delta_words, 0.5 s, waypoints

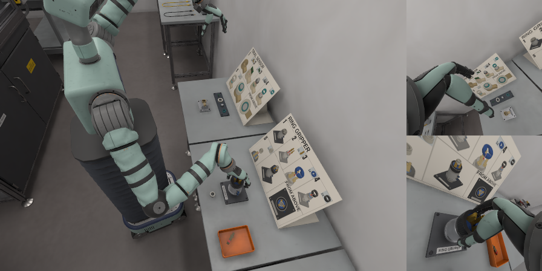R 167 850 429, 0 100 1, 91 0 -41, 68, tips 13 -1 105, 18 80 106, 4 80 105. L 52 415 876, 0 100 0, -92 0 -39, 81, tips 13 10 103, 18 -89 104, 3 -90 105. Base. Camera 960, 2 78 63, 100 -2 0

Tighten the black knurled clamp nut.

R left 4 away 1 tipaway 1 ccw 62 close 1t500500500i500499500m500501500 L away 1 tipaway 0
